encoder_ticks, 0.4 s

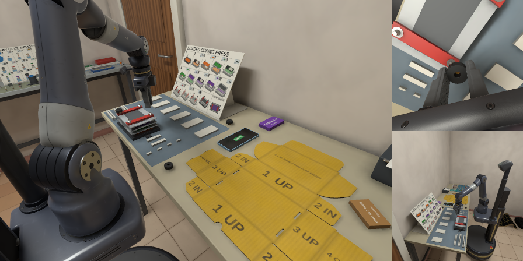R joints -42 28 85 0 67 -98, 388 295 114, 0 -1 -100, 64 77 0, 26. Torso joints 456. Base. Camera 94 -477 445, 48 71 -51, 80 -59 -7
1570,2364,3017,2045,2812,930,26,456,0,0,2048

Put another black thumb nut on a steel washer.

1472,2445,2880,2046,2864,630,20,455,0,0,2048
